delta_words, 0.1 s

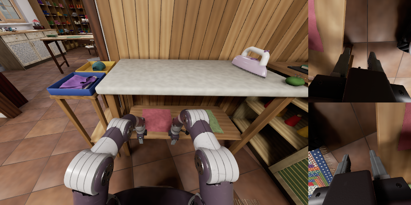R 159 761 463, -4 100 1, 0 -1 100, 47. L -92 761 469, 0 100 3, 0 3 -100, 44. Base. Camera 1142, 1 62 78, 100 -1 0

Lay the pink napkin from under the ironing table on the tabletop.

R left 1 down 1 away 32 tipaway 0 open 1 L left 1 down 1 away 32 tipaway 0 B500500500
